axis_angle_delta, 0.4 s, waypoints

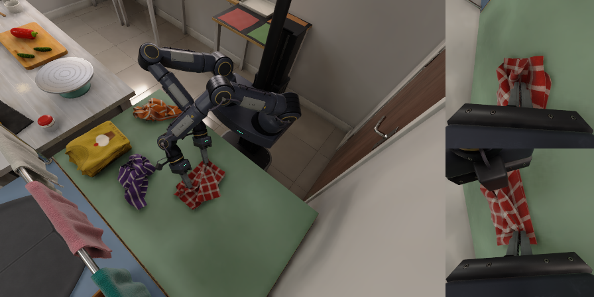R 422 37 828, 37 60 -71, -14 -71 -69, 4. L 566 69 827, 22 74 -64, 8 -67 -74, 2. Base. Camera 773 366 1747, -43 -29 -86, -65 75 7

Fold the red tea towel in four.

right position: -0.1 0.1 -0.1; rotation: 0.79 -0.42 -0.44 0.4; gripper: 0.2
left position: 0.1 0.2 0.0; rotation: 0.36 0.70 0.62 0.4; gripper: 0.1
base: 0.0 0.0 0.0
